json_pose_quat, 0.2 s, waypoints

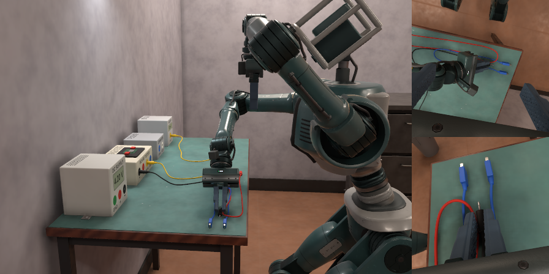R 374 102 802, -4 71 -70, 100 4 -1, 11. L 282 61 1112, 0 0 -100, 0 100 0, 110. Base. Camera 284 1184 1280, 12 -96 -24, -99 -12 -1
{"right": {"position": [0.374, 0.102, 0.802], "rotation": [0.284, -0.639, -0.664, -0.264], "gripper": 0.011}, "left": {"position": [0.282, 0.061, 1.112], "rotation": [0.001, 0.000, 1.000, -0.001], "gripper": 0.110}, "base": [0.000, 0.000, 0.000]}

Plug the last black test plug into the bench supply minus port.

{"right": {"position": [0.375, 0.103, 0.803], "gripper": 0.000}}
